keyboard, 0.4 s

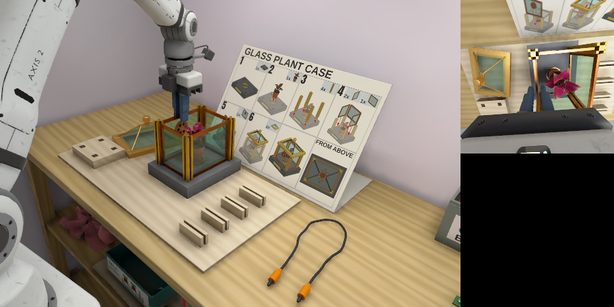R -109 408 897, 0 100 0, 73 0 -68, 13. Camera 563, 2 50 87, 100 -4 0

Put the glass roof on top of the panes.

> a13 r28 w13 q9 z27
